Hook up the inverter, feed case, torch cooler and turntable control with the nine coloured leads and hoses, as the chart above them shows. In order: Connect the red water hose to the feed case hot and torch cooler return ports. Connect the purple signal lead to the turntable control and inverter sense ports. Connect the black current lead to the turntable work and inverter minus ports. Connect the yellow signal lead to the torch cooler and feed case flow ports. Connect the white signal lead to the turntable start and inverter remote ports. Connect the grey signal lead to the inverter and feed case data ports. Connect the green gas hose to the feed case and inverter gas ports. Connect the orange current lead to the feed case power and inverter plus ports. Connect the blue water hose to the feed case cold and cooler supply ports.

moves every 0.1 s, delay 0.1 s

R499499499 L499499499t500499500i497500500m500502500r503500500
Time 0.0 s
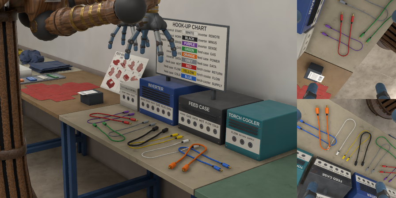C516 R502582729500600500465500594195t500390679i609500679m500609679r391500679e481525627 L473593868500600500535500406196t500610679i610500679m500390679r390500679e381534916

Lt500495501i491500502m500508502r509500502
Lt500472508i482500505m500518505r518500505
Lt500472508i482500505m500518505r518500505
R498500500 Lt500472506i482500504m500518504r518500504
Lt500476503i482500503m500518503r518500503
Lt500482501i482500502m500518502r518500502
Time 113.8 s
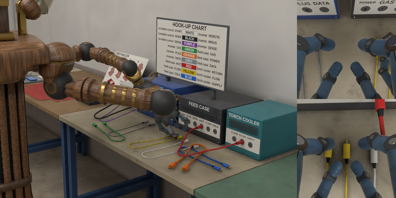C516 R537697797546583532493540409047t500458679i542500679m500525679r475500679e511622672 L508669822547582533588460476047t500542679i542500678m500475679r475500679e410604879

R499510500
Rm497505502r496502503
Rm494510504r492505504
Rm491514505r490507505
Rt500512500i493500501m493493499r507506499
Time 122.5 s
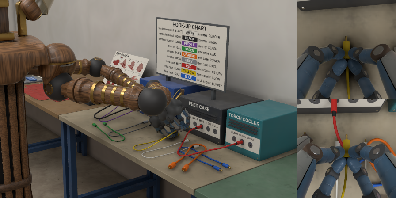C516 R542678773552577537496545411008t500482679i518500679m505510675r490496675e500609644 L531699806549582530586459470008t500518679i518500679m503491672r488504674e426620860

R504477496501500498500 L495462497501499499500
R506471495501500498500 L495454497502499498500
R507466494501500498500 L495448497502499497500
R508461493501499498500 L495445497502498497500
R508460493501499498500 L494446497502498497500
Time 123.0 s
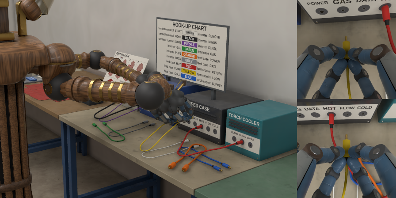C516 R546663770554575538497547412008t500482679i518500679m504510675r490496675e497600639 L529676805552579533585456470007t500517678i517501679m503491672r488504675e426607861

R508460492502499498500e491478492 L494446496502498497500
R508460492502499498500 L495445497503497497500
R509460492501500498500 L495445496503497496500t500500501i500499500
R509460493501500498500 L495446496503497496500i500498500
R508461493502499498500 L495447497503498496500i500497500
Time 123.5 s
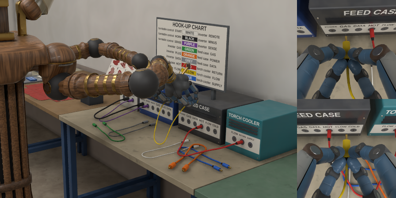C516 R551641766556572541500549413008t500482679i518500679m504510675r490496675e491588635 L527646803556574538583452472007t500517679i517501679m503491672r488504675e425590859

R507465493502499498500 L495452498503498497500t500499500
R503478496 L496471498502498498500t500499499i499500500
L498490499t500498498i500501500
R500499501
hold
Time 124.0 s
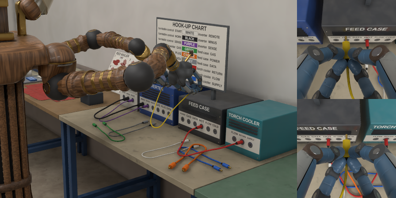C516 R554630764557570543502551414008t500482679i518500679m504510675r490496675e489585633 L526630802557570542582450473007t500517679i518499679m503491672r488504675e424583857

hold
hold
R497499500 L497499500
R497499500 L497499501
hold
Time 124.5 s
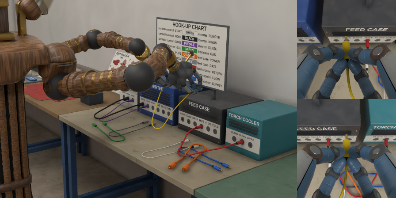C516 R554630764557570543502551414008t500482679i518500679m504510675r490496675e489585633 L526630802557570542582450472007t500517678i518499679m503491672r488504675e424583857

hold
hold
hold
hold
R511499486 L512499485
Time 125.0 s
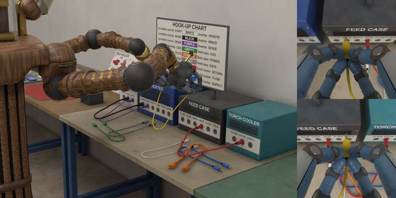C516 R554630764557570543502551414008t500482679i518500679m504510675r490496675e489585633 L526630802557570542582450473007t500517678i518499679m503491672r488504675e424583857

R525501471499500500500 L525501470
R534505461 L533505461500500501500
R536509461499500501500 L535509461499500501500
R535516466499500501500 L535515465498501501500
R533523473499500501500e499517495 L533523470498501501500
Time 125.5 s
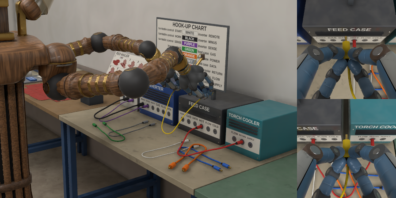C516 R569633747556572542501549413008t500482679i518500679m505510675r490496675e483591624 L541633785555572542583451474007t500517678i518499679m503491672r488504675e436587834

R528534481498500502500 L529533479498501502500
R523542489497500503500 L525541486497501503500
R516547499497500503500 L519547496496501504500
R511549507497500503500 L514550503496500504500
R509550510497501503500 L511551508496500503500
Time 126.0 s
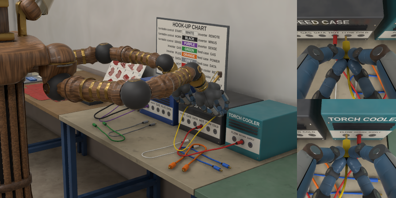C516 R583656740552576539499546411008t500482679i518500679m505510675r490496675e488602628 L555655778550578538587457476007t500517678i518500679m503491672r488504675e442600820

R509550511497501503500 L511550508496501503500
R509547510498500502500 L511548509497501503500
R508542509499500501500 L510544508498501502500
R507534507 L508535507
R505524506499500500500 L506524506499500500500
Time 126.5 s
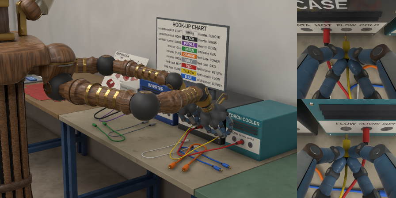C516 R589682745548580536497543410008t500482679i518500679m505510675r490496675e495615636 L562681781545583534589461478007t500517678i518500679m503491672r488504675e443614815

R502511504 L502512503
hold
hold
hold
L499499501
